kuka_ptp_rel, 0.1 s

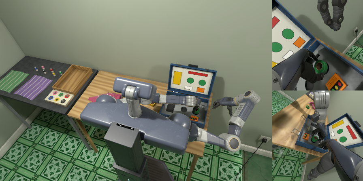R joints 70 71 -56 62 94 -106 -82, 450 -448 153, 0 0 -100, 28 96 0, 96, tips 15 -12 123, 21 106 124, 4 106 125, -13 107 122, -28 104 102. L joints -34 72 -74 45 32 -71 68, 486 -277 56, 0 -1 -100, -96 27 0, 28, tips 15 -17 124, 15 -76 125, 6 -45 63, -10 -43 56, -22 -42 51. Torso joints 547. Base. Camera -428 -274 1250, 59 32 -74, 37 -92 -10

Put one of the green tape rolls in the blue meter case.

L: PTP_REL {A1 -0.11, A2 -0.09, A3 0.14, A4 -0.39, A5 0.19, A6 0.20, A7 -0.24}
L: GRIP(13.0)
